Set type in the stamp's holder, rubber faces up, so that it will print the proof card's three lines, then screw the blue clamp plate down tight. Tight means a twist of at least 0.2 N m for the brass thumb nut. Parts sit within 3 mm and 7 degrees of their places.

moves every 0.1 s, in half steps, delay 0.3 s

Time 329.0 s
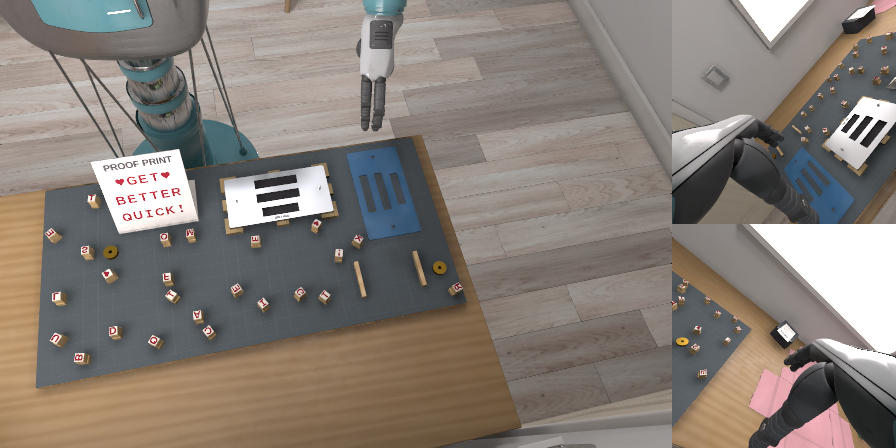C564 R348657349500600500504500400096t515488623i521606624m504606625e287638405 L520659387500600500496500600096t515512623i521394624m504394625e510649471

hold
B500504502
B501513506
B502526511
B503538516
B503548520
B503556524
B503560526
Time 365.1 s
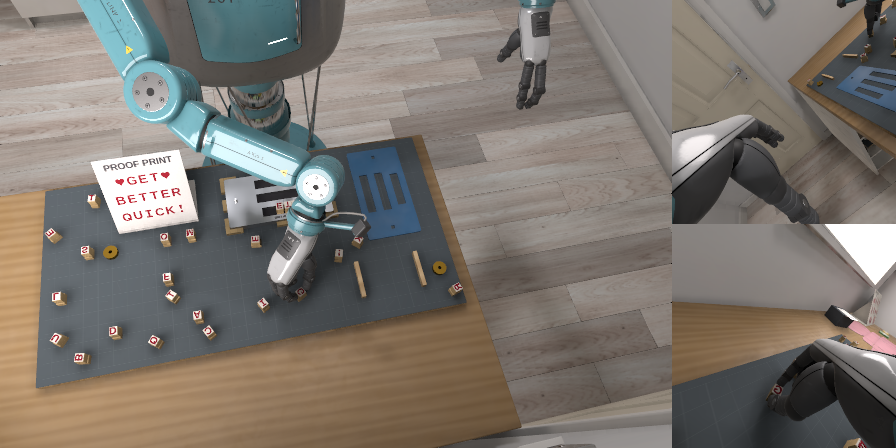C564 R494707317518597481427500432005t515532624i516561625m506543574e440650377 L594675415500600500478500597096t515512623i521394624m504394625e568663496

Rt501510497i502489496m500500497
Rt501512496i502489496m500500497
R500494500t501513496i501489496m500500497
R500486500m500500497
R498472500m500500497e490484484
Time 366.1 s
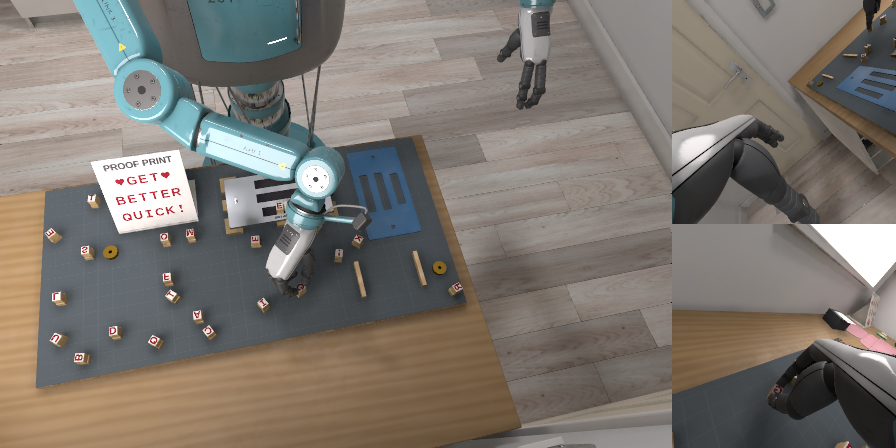C564 R494700317518596481428500431003t515534624i516559625m506544568e438647374 L594675415500600500478500598096t515512623i521394624m504394625e568663496

R463500592495434505500
R457502601493426505500e378508489
R454506607492422503500m500501498e378496494
R457508601492426501500e389492502
R465512588494436501500e408492509
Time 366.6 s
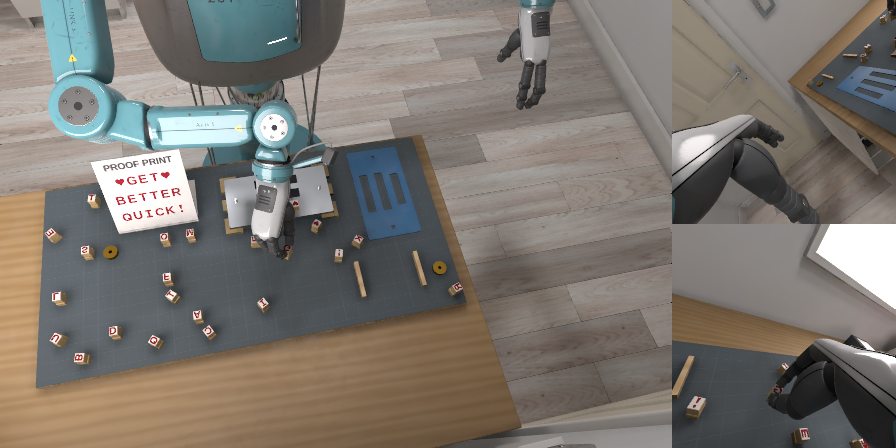C564 R486696335522596485467493406003t515534624i516559625m506544564e414651368 L594676415500600500478500598096t515512623i521394624m504394625e568663496

R477520559496456499500e440498510
R488524531500476500500
R494522511
R499514504
hold
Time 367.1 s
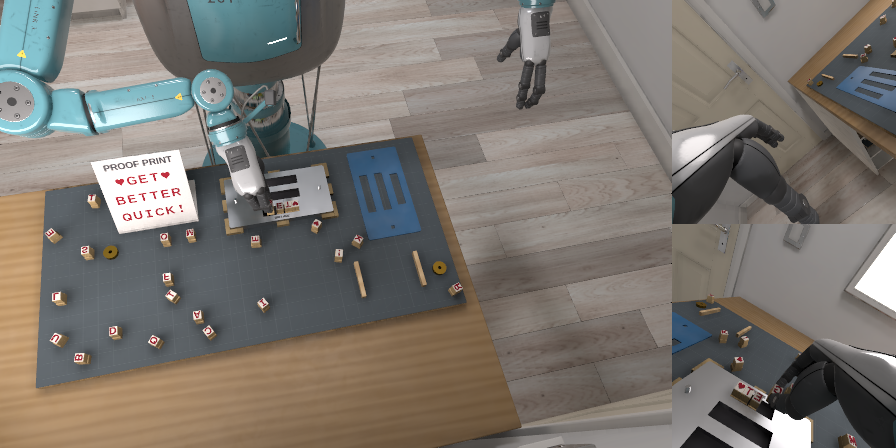C564 R477700357528596491519486403003t515534624i516559625m506545562e389650368 L594676415500600500478500597096t515512623i521394624m504394625e568663496

hold
hold
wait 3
R504502499500502500500
R508504499502502498500
R508506501502502498500
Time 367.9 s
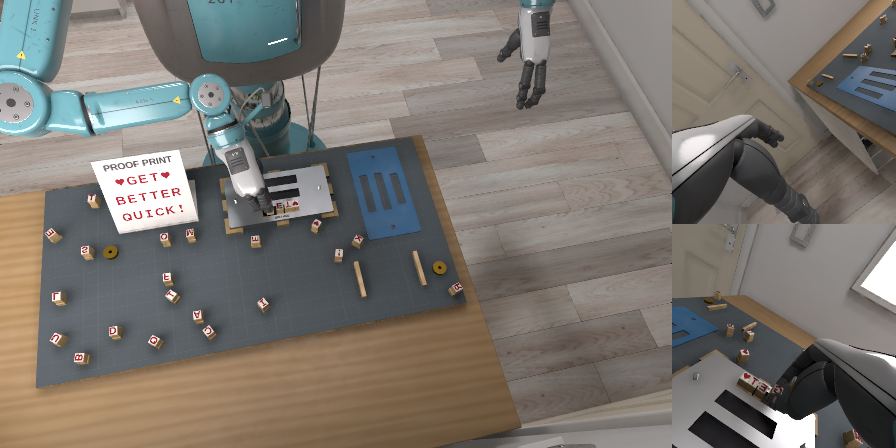C564 R477702358528596493521487403003t515534624i516559625m506545562e387651369 L594675415500600500478500597096t515512623i521394624m504394625e568663496

R504506503
R501504504502500500500
R502504502506500503500
R502504498512500504500
R503504494516500502500
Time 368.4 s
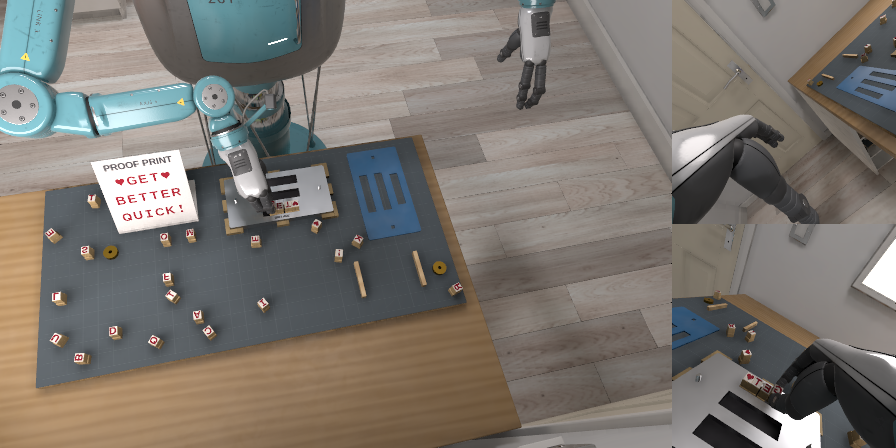C564 R478703358529596494520488403003t515534624i516559625m506545562e388652369 L594675415500600500478500597096t515512623i521394624m504394625e568663496

R503506494516500502500
R503508494512500502500
R503506496508500501500
R502506498
hold
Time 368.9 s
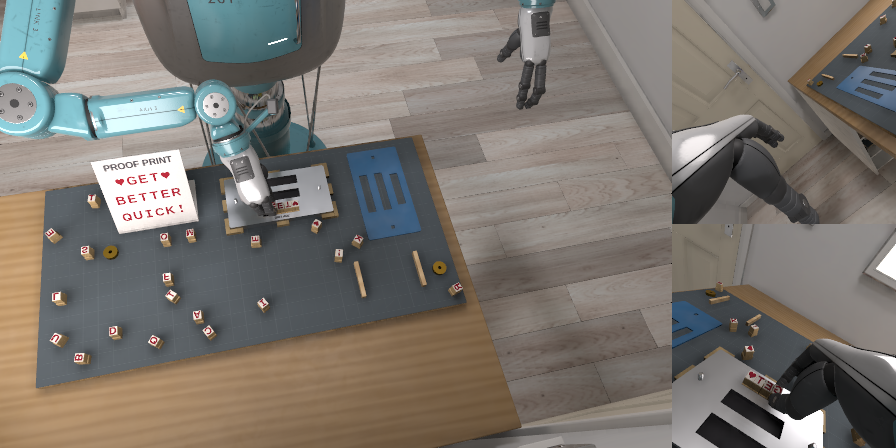C564 R479705358526596504520499402003t515534624i516559625m506545562e389651369 L594675415500600500478500597096t515512623i521394624m504394625e568663496

hold
Ri502490497
R500500500t501506499i501495499
R500498500t500499500i500500499
Ri500501500
R500496500t500498500i500501500
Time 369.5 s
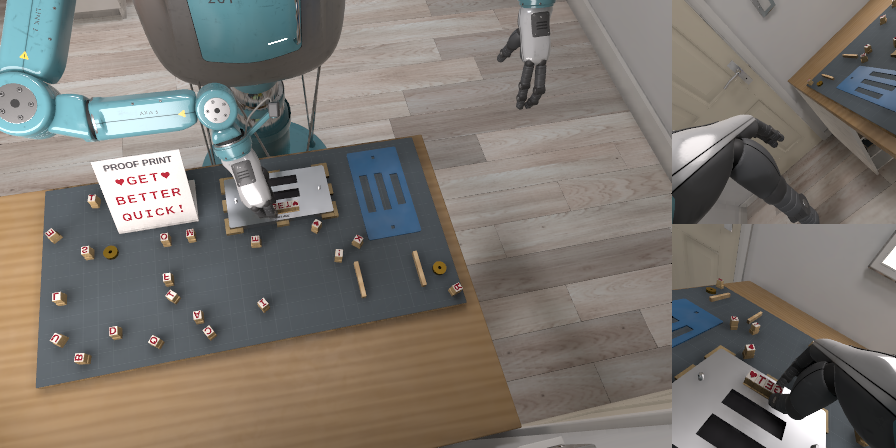C564 R479706358526596507520501402003t515534624i516559625m506545562e389651369 L594675415500600500478500597096t515512623i521394624m504394625e568663496

R500492500t500498500i500502500
R500488498
R504480499500504502500e511486492
R510472497499510504500t500499500i499502500m500499505
R532476490498528512500t500499500i499502500m500499504
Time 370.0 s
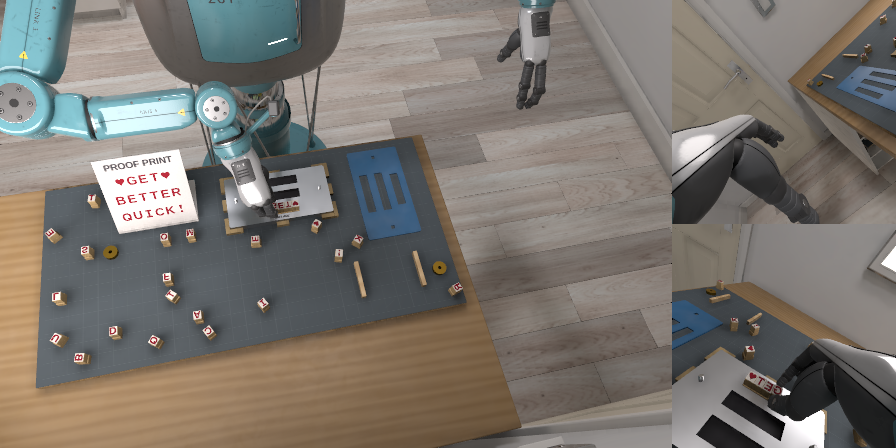C564 R479704358526596507520501402007t515531624i516561625m506545562e389651368 L594675415500600500478500597096t515512623i521394624m504394625e568663496

R553486483497548518500m500499508
R572492478499564524500t500499500i500501500m500500505e663508507
R578498477502570527500e678496526
R572504480504564525500m500500502e661478533
R555510486503552519500m500500502e628474539
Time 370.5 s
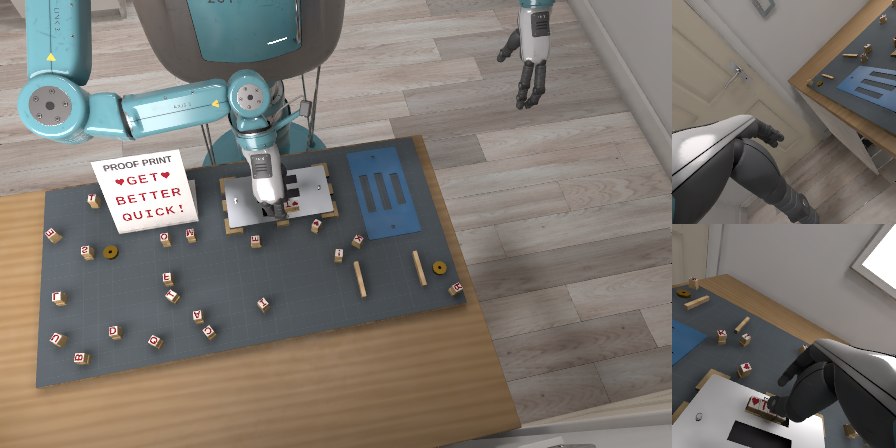C564 R487700355518598500494501400009t515530624i515564625m507543569e403650367 L594676415500600500478500597096t515512623i521394624m504394625e568663496

R532512490502532512500m500500502e577484529
R513510496499514504500m500500502
Rm500500502
hold
hold
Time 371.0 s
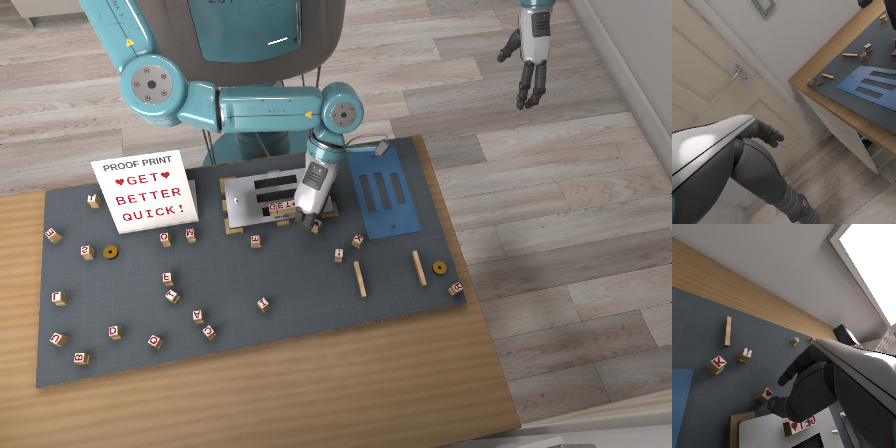C564 R500702351500600500452500412010t515529624i515565625m507543572e439647374 L594676415500600500478500597096t515512623i521394624m504394625e568663496

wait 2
R502506500
R502514500502502500500
R502520500
R500520500500500500500
R500516500
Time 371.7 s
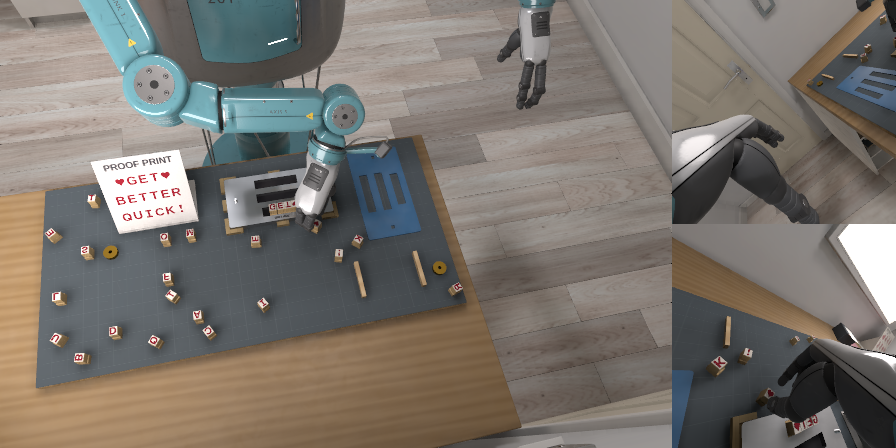C564 R500703351500600500451500413010t515529624i515565625m507543574e440647375 L594675415500600500478500598096t515512623i521394624m504394625e568663496

R500512500
hold
hold
hold
Rt500504500i500497500
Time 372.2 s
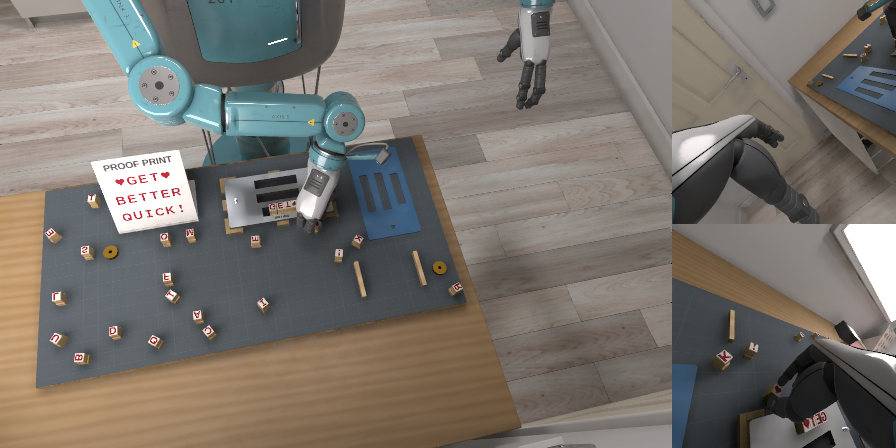C564 R501707351500600500451500413010t515529624i515565625m507543574e441649376 L594675415500600500478500597096t515512623i521394624m504394625e568663496

hold
Rt500504500i500496500
Rt500503500i500496500
Rt500499500i500499500
Rt501504499i501496499m500500499
Rt501510497i501492497m500500497
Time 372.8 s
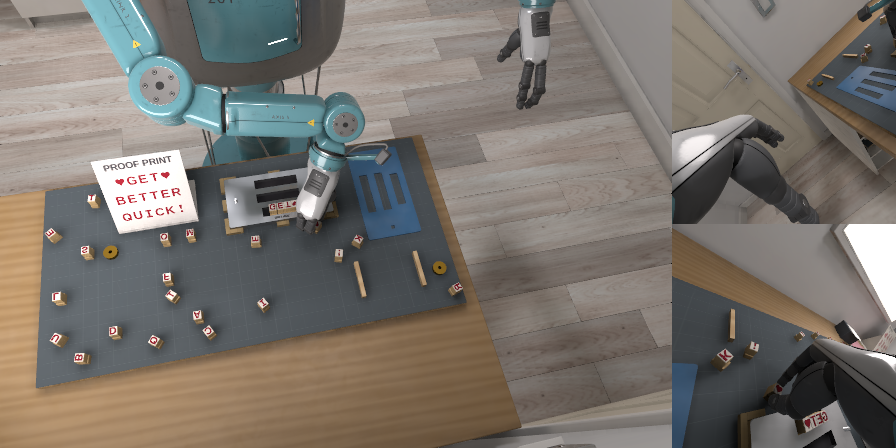C564 R501707351500600500451500413005t515533624i515562625m507543574e441649376 L594675415500600500478500597096t515512623i521394624m504394625e568663496

Rt502513496i502489496
R500494500m500500497
R500486500m500500497
R500472500t501512497m500500497
R498460502m500500497
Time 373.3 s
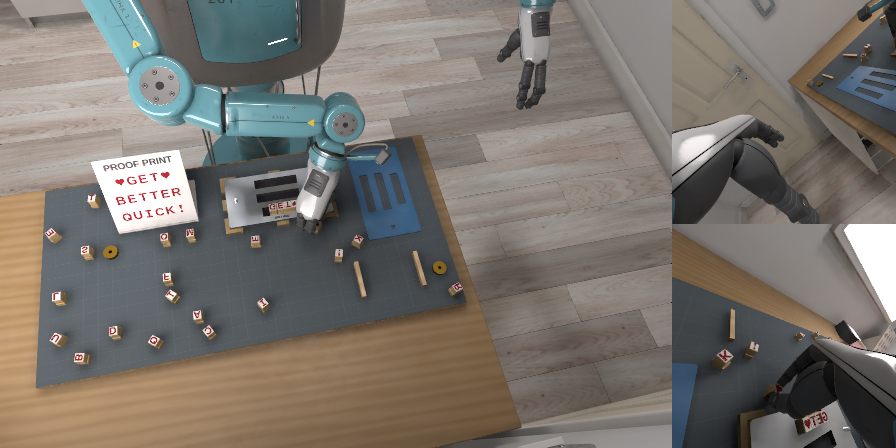C564 R500707351500600500451500413002t515535624i516560625m507543571e441649376 L594676415500600500478500597096t515512623i521394624m504394625e568663496

R485458504498488502500m500500497
R467466507495472503500
R441480514491452505500t501511496m500500497e412488455
R416492520487434504500e376484450
R405500525488426502500e359480457
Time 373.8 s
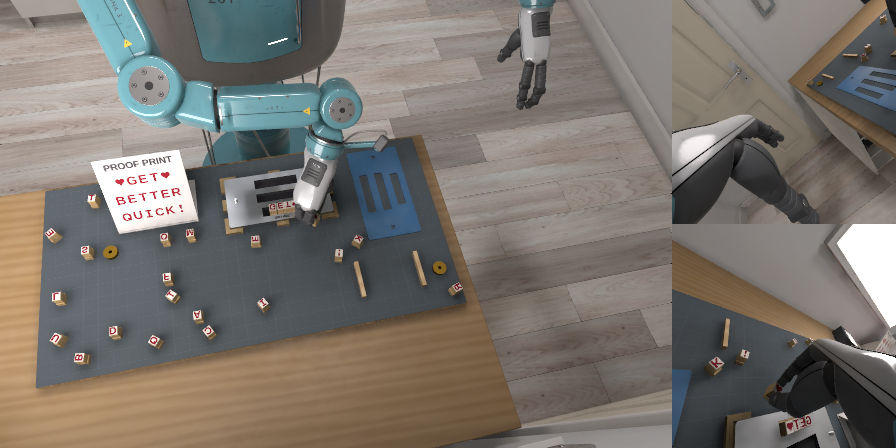C564 R498699351500600499456499410002t515535624i516560625m507544567e438647373 L594676415500600500478500598096t515512623i521394624m504394625e568663496

R411506526490430503500m500501498e365476472
R434512521494448501500e397480487
R462516513496470501500
R483518504498486500500
R496518499500496500500
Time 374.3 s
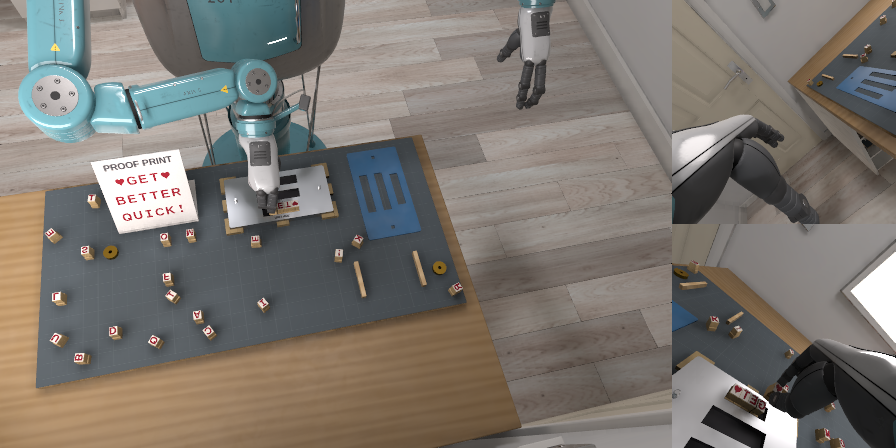C564 R478697356502599487512487402002t515535624i516560625m507544563e408642363 L594675414500600500478500598096t515512623i521394624m504394625e568663496

R498516500
R500512500
hold
hold
hold
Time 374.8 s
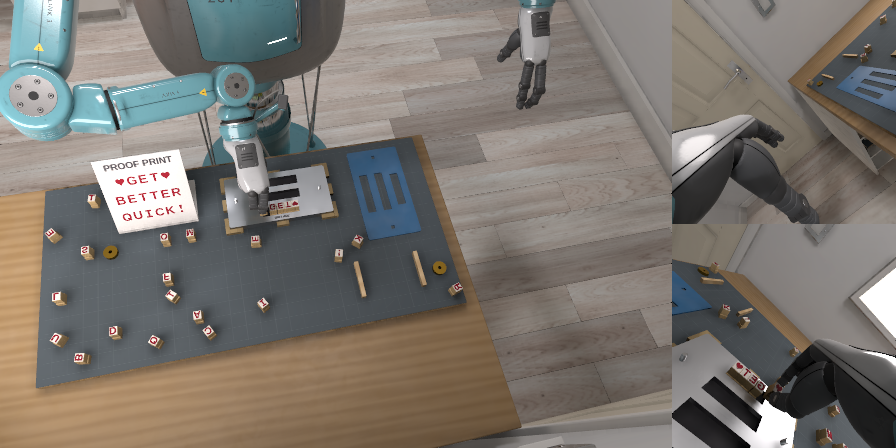C564 R474702357503599486521486403002t515535624i516560625m507545563e400642363 L594676415500600500478500597096t515512623i521394624m504394625e568663496

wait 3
R502502502
R506504503498500498500
R507506505498502498500
R507506505498502498500
R506508503
R502506502
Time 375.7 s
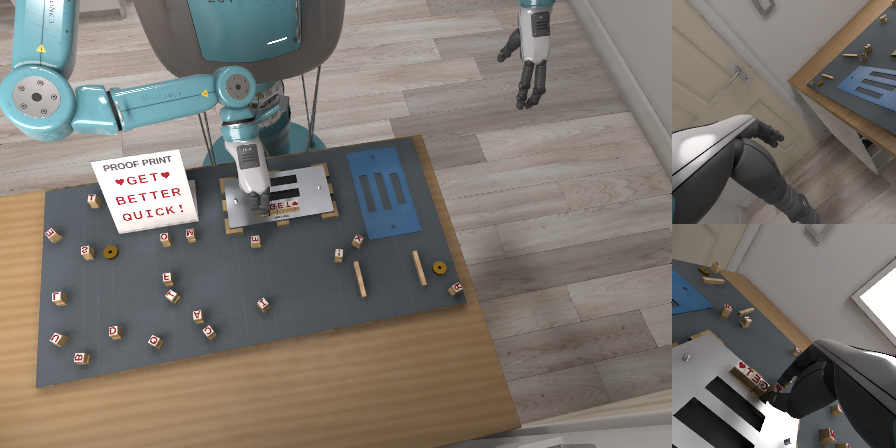C564 R475702357504599486521485403002t515535624i516560625m507545563e400643363 L594675415500600500478500597096t515512623i521394624m504394625e568663496

R499504504502500500500
R500504502508500501500
R500504498514500504500
R501506494516500504500
R501508494514500502500
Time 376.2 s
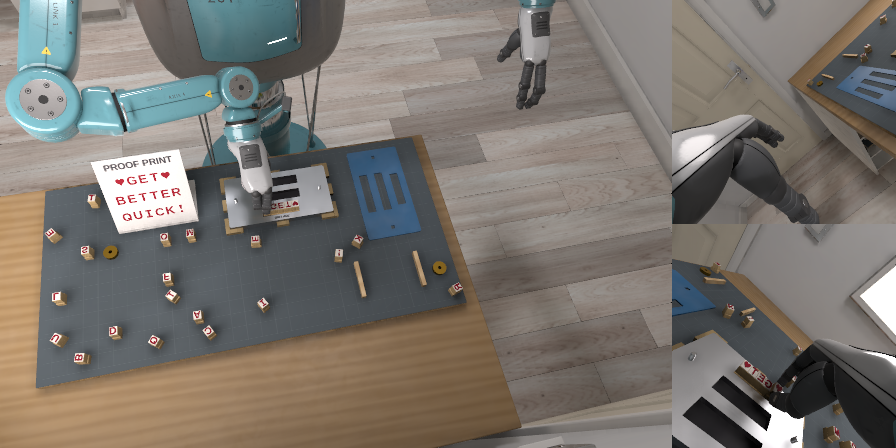C564 R476704358504599486520486403002t515535624i516560625m507545563e401645364 L594675415500600500478500598096t515512623i521394624m504394625e568663496

R501508496512500502500
R500506498
R500504498
R500502498502500500500
hold
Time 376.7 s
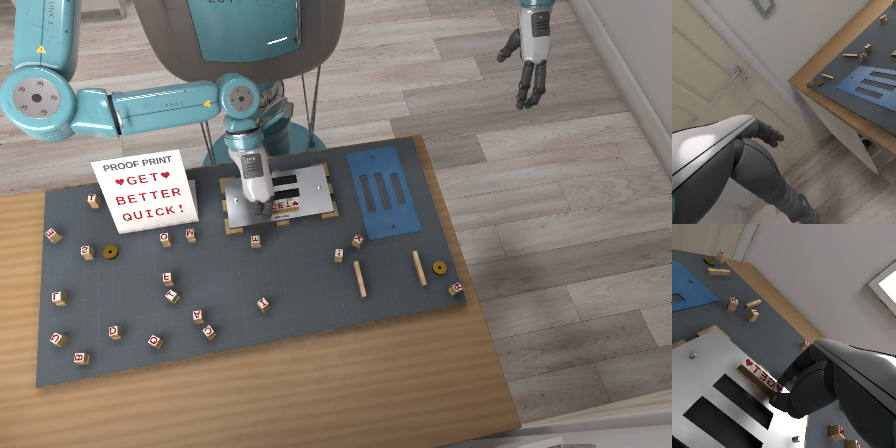C564 R476706358501600498520498402002t515536624i516560625m507545563e400644364 L594675415500600500478500597096t515512623i521394624m504394625e568663496

R500500500500500500500
hold
hold
Rt501506498i501493498
R500498500t500501500i500499500
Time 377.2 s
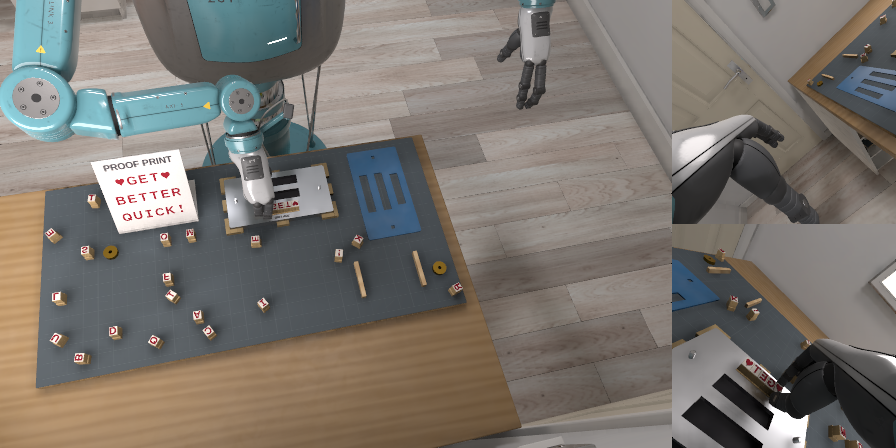C564 R476706357501600499520499402002t515535624i516560625m507545563e400644364 L594676415500600500478500597096t515512623i521394624m504394625e568663496

Rt500499500i500501500e503492496
R500496500t500499500i500502500
R500492500t500498500i500502500
R500488498
R495478495500504500500
R488470488500508500500t500497500m500500502
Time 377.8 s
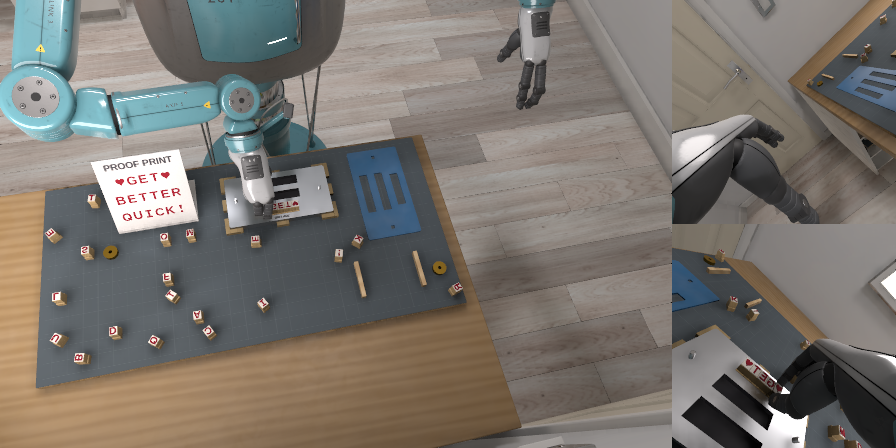C564 R476706357501600499520499402005t515534624i516562625m507545563e401643363 L594676415500600500478500597096t515512623i521394624m504394625e568663496

R466474467501522496500m500499506
R443486445501538494500i499501500
R422494426501552492500t500498500e447494504
R411498416499558492500m499498504e445492506
R408498412497562492500m499499504e448494511
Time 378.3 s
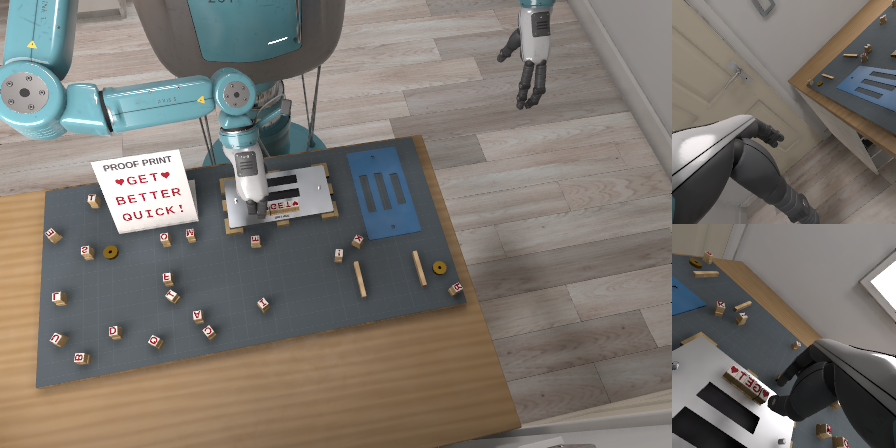C564 R473700354502600499513499401008t515531624i516563625m507544565e398641363 L594676415500600500478500598096t515512623i521394624m504394625e568663496

R408500412497562492500e456498512
R408500412495562491500e464498511
R408500412495562491500m500501502e471498508
R407500414495562493500e481498505
R407500414493562495500e492498503
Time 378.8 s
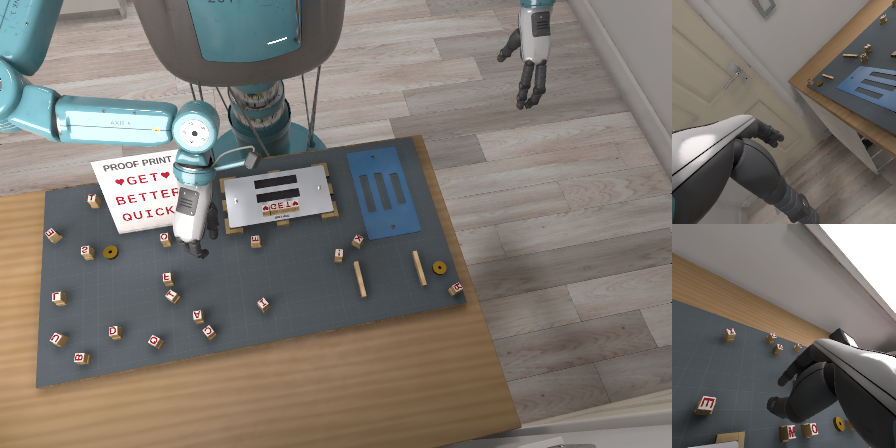C564 R450699333509600496462499408010t515529624i515565625m506542572e384639365 L594675415500600500478500598096t515512623i521394624m504394625e568663496

R409500414491562495500m500501501e500498500
R410498412491562495500
R410500412490562497500
R413500415490560497500
R426506427492550499500
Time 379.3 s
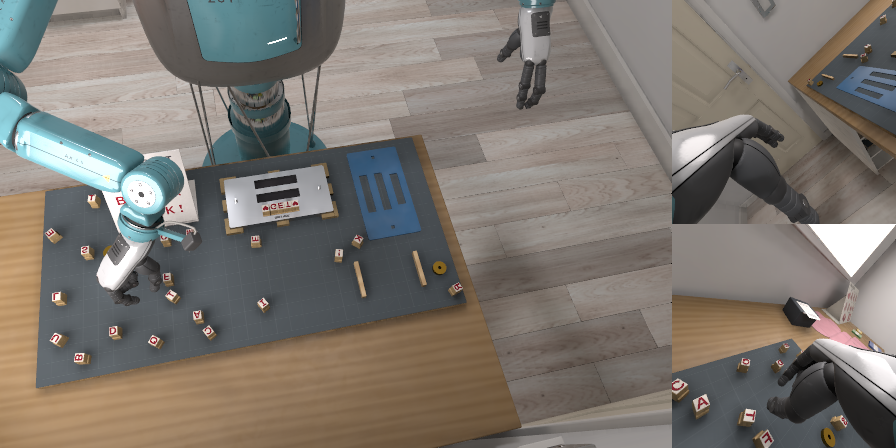C564 R426699309510598485418500443010t515529624i515565625m506543574e380639366 L594675415500600500478500598096t515512623i521394624m504394625e568663496

R444512443492538499500
R468514467494524501500
R488510486
R499504496
R500502498
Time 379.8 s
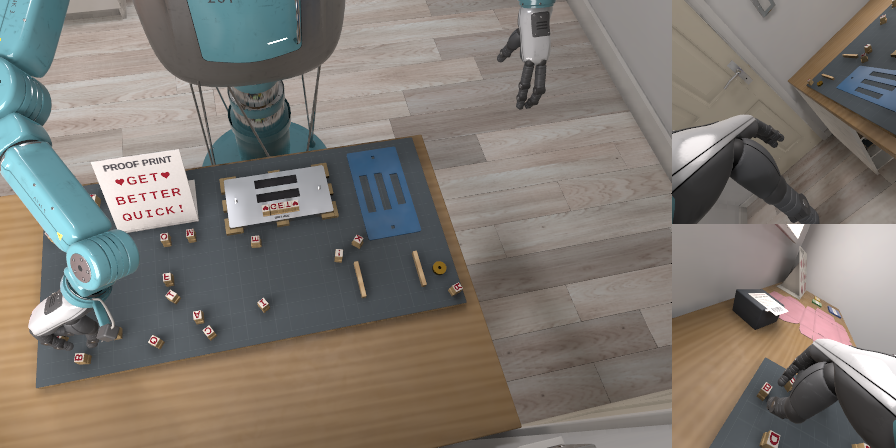C564 R405701289503597476401501489011t515529624i515565625m506544574e390639363 L594675415500600500478500597096t515512623i521394624m504394625e568663496

R502502498500500500500
hold
hold
hold
R506500501500502500500
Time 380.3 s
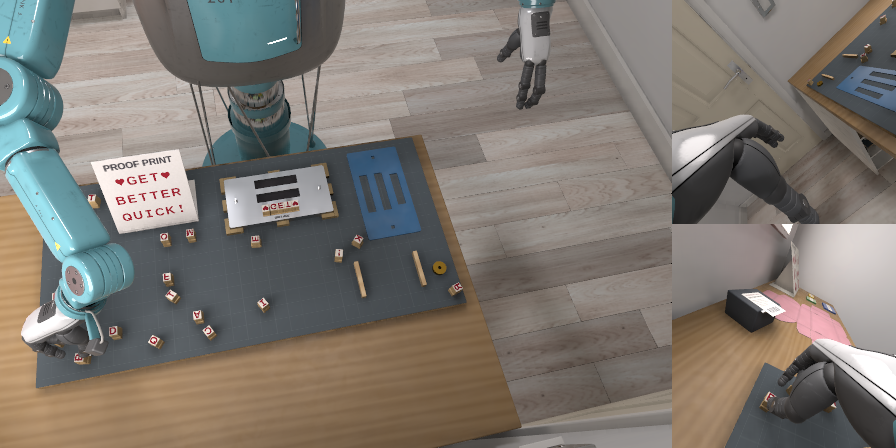C564 R403702287502597474400500493011t515529624i515565625m506544574e393640363 L594675415500600500478500598096t515512623i521394624m504394625e568663496

R510502501
R508506501
R504512501
R500518500
R500520500
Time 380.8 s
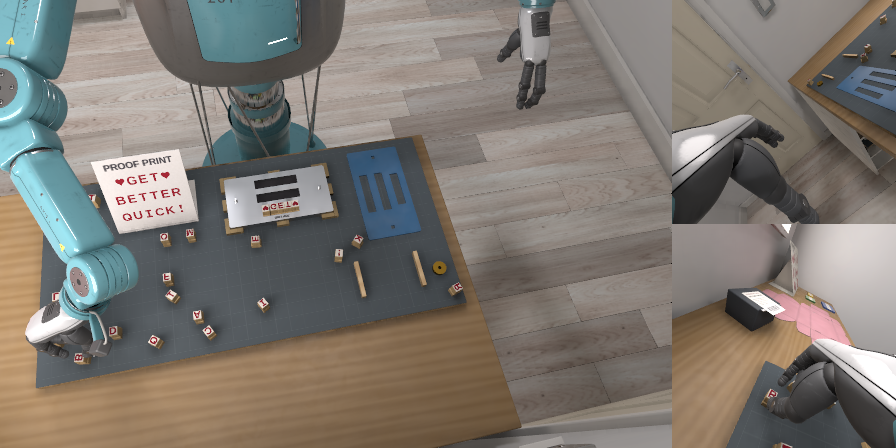C564 R405703287501597474400500494011t515529624i515565625m506544574e394640363 L594676415500600500478500597096t515512623i521394624m504394625e568663496

R500516500
R500510498
hold
R500502500
hold
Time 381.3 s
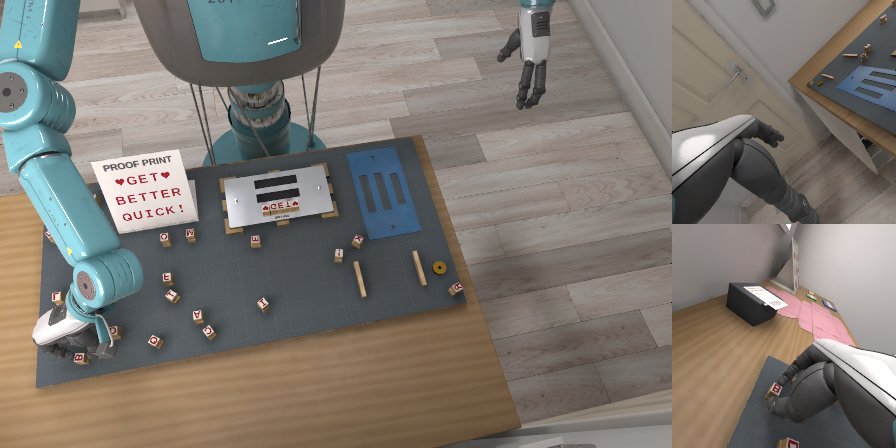C564 R405707287502597474400500494011t515529624i515565625m506544574e396642363 L594676415500600500478500597096t515512623i521394624m504394625e568663496

hold
hold
Rt500504500i500495500
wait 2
Rt500503500i500497500
Rt500501500
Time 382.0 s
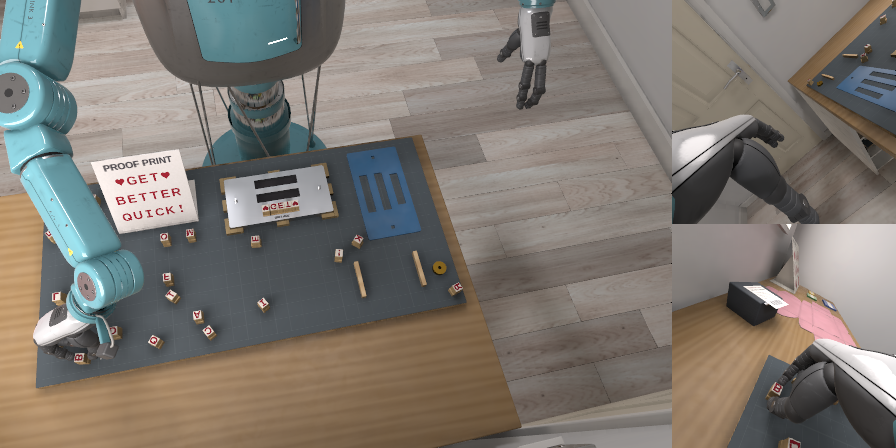C564 R405707287502597474400500494010t515529624i515564625m506544574e397642363 L594675415500600500478500597096t515512623i521394624m504394625e568663496

Rt501505499i501493498m500500498
Rt501510497i502488496m500500497
Rt501512496i502488495m500500497
R500494500t501513496i502488496m500500497
R500486500m500500497
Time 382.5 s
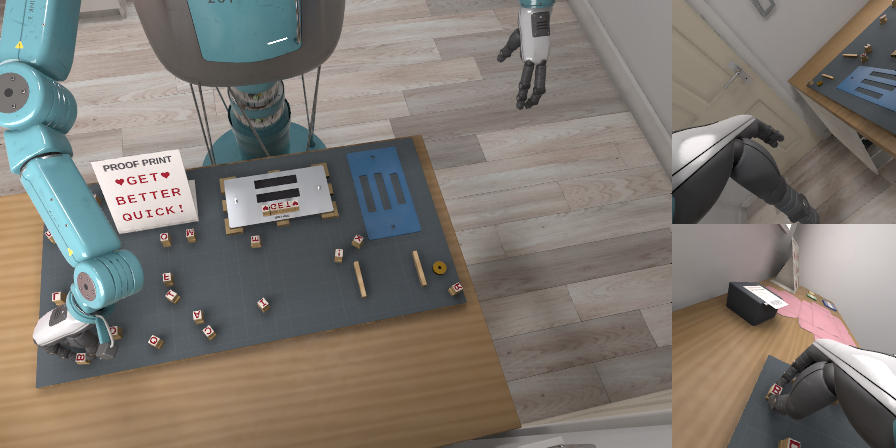C564 R405707287501597474400500494005t515532624i516560626m506544574e397642363 L594675415500600500478500597096t515512623i521394624m504394625e568663496

R500472500m500500497
R502460502m500500497e479476495
R505458507500490500500
R512468516500472500500m500500497
R520480527502450498500
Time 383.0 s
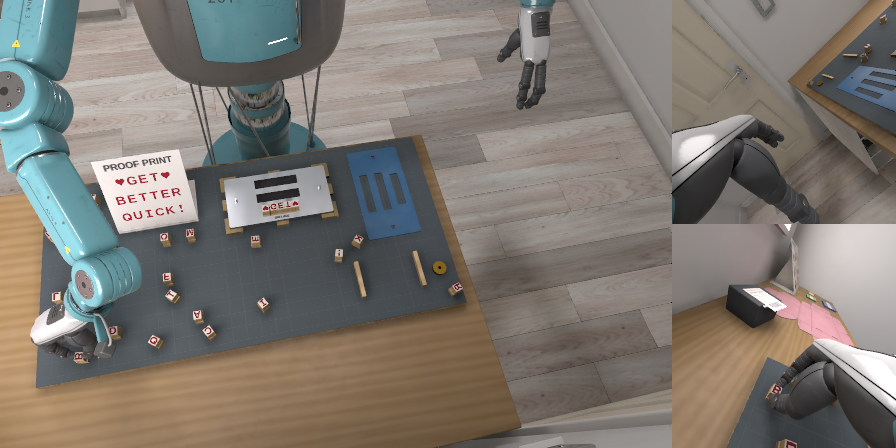C564 R405704287501597474400500494003t515533624i516558625m506544569e395641363 L594676415500600500478500597096t515512623i521394624m504394625e568663496

R531492539502430498500
R538500544502418498500m500500497
R540502546503414496500e416486534
R540502546503414496500e426480534
R542502546503414496500
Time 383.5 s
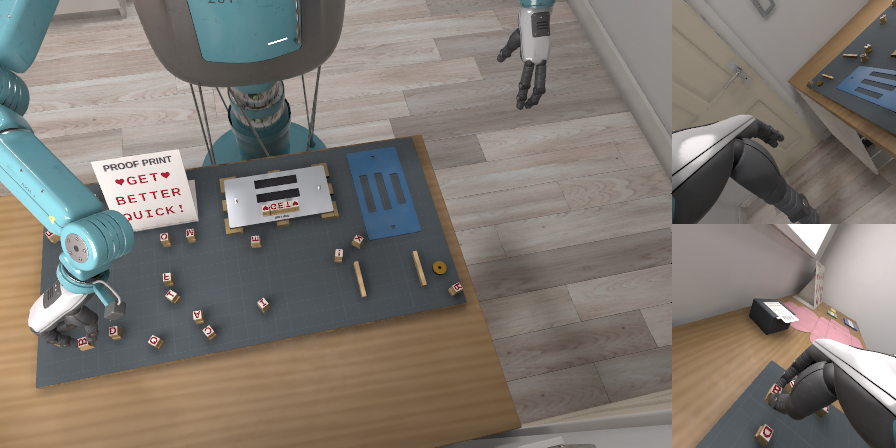C564 R409697292510597476408500462003t515533624i516558625m506544565e379637366 L594675415500600500478500598096t515512623i521394624m504394625e568663496

R542500544504412499500
R542500544504412499500
R544500543504412499500
R544502543504412499500e480478509
R544500543502412498500e492478501
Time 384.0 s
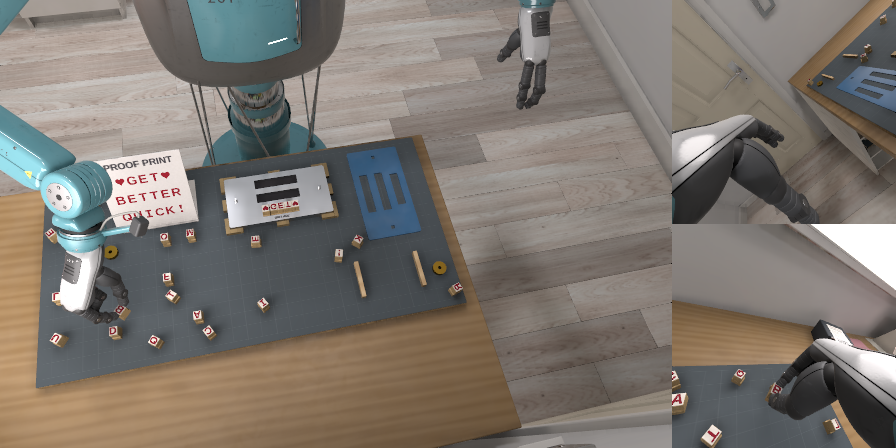C564 R421697305524597493461503408003t515533624i516558625m507544563e361634374 L594675415500600500478500598096t515512623i521394624m504394625e568663496

R545498541502414498500e503480492
R545498541502414498500
R547498541502414500500
R548500543502412500500
R548498543504412501500
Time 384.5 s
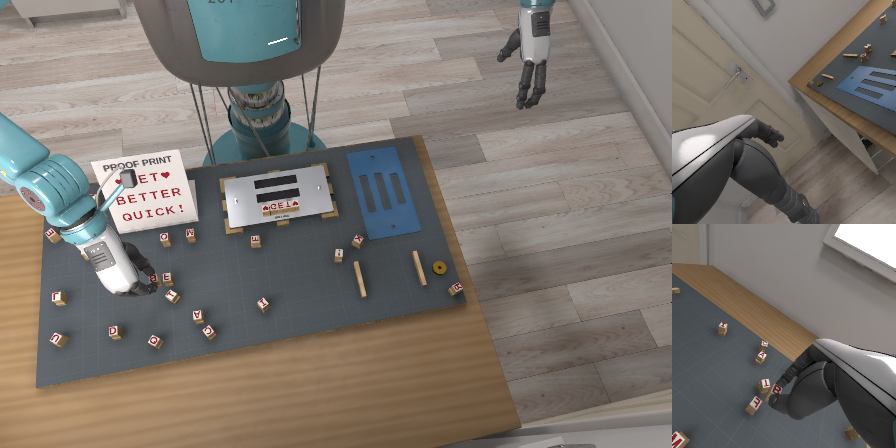C564 R432697318521597515538506408003t515534624i516558625m507544563e357629376 L594675415500600500478500597096t515512623i521394624m504394625e568663496

R548500545504414503500
R550500548502414502500
R548500547500412502500
R548500547500412502500e580506467
R547500549500414502500e585502470
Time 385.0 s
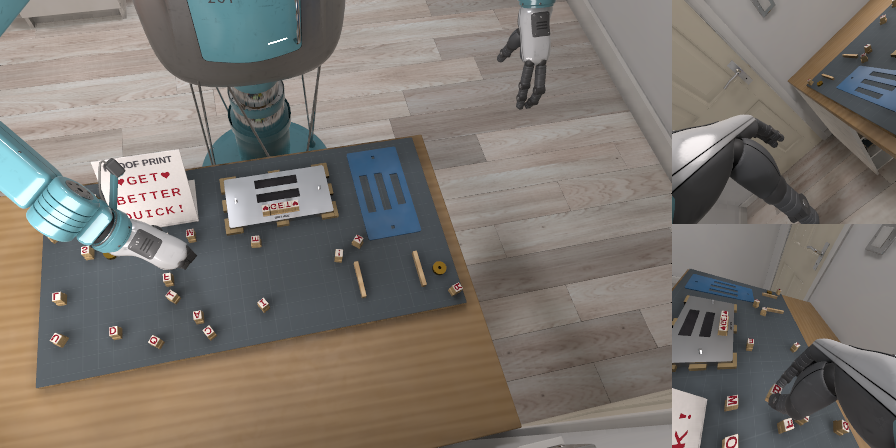C564 R443697330503596527592508462003t515534624i516558625m507544563e367632370 L594675415500600500478500597096t515512623i521394624m504394625e568663496

R547500549499414504500e591500475
R545500551499414504500e594502479
R545500551499414504500e595500485
R545500551498414502500e594498491
R545500551498414502500e593496497
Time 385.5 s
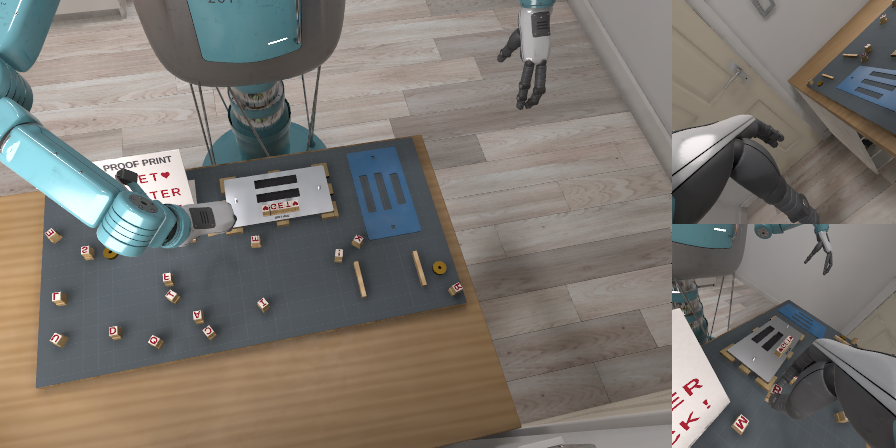C564 R455697343481596520592510538003t515534624i516558625m507544563e388634362 L594675414500600500478500597096t515512623i521394624m504394625e568663496

R543500551498414502500e592496503
R543500551498414502500e590496509
R541502550498420502500e581496514
R536506546498426502500e570498516
R527512534498442502500e554502516
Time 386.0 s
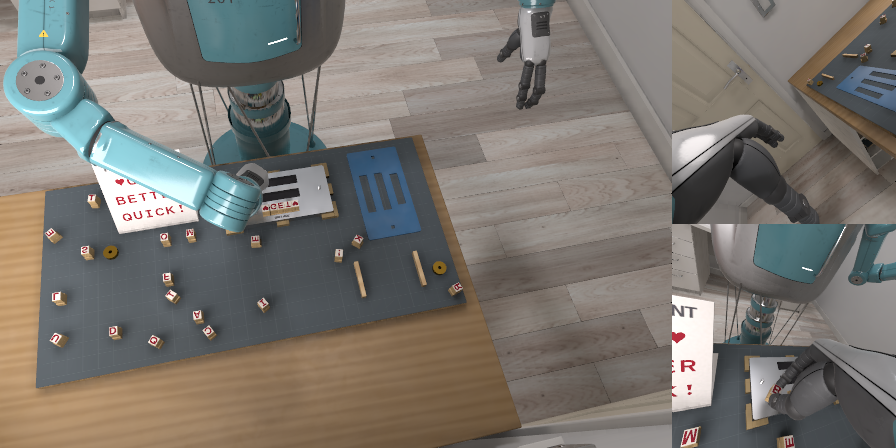C564 R466697356472596499537512592003t515534624i516558625m507544563e412634360 L594676415500600500478500597096t515512623i521394624m504394625e568663496

R517520521500466500500e534506513
R507522509500484500500
R502518502
R500512500
hold
